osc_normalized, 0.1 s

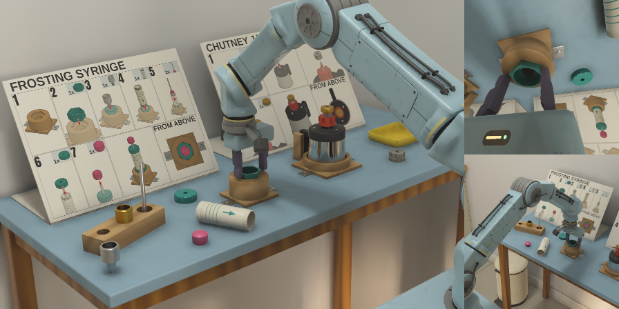R 699 -36 64, 1 0 -100, -1 100 0, 56. Base. Camera -460 888 644, 74 -58 -34, -62 -78 -3

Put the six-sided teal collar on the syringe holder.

[-0.002, 0.006, 0.059, 0.000, 0.000, 0.000, -0.55, 0.000, 0.000, 0.000]
